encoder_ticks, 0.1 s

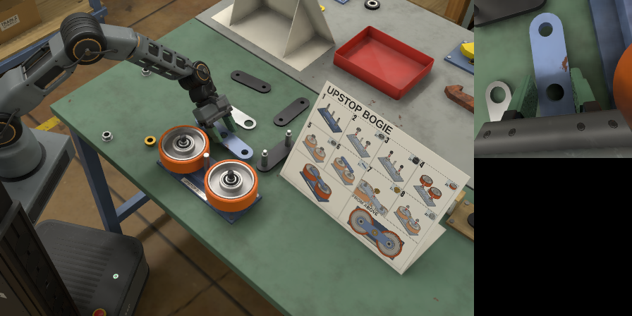R joints 55 49 85 -59 46 -68, 299 -534 36, -36 -56 -75, -84 54 0, 48. Torso joints 505. Base. Camera -725 -828 1229, 61 15 -78, 24 -97 0
2668,2608,3015,1373,2568,1273,48,505,0,0,2048

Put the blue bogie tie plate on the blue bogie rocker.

2672,2550,3035,1395,2581,1230,35,506,0,0,2048
